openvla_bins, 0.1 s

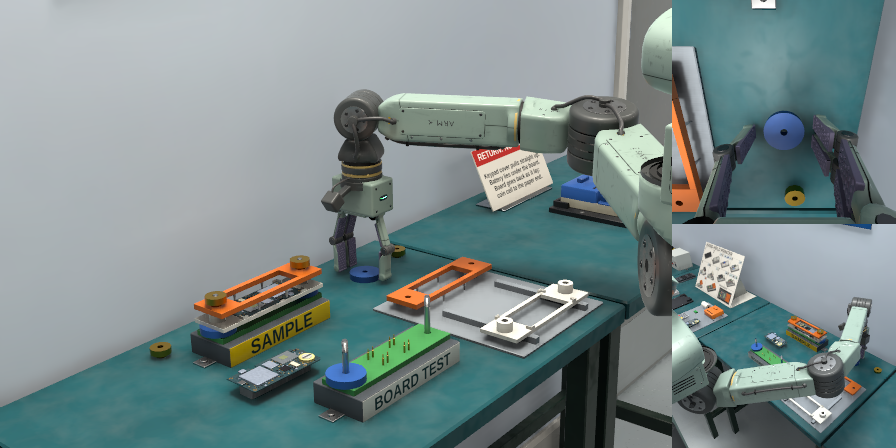R 46 65 1608, 4 94 33, -75 -19 64, 70. Base. Camera 616, -4 -94 -33

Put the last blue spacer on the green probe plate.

128 128 128 128 128 128 149 128 128 128
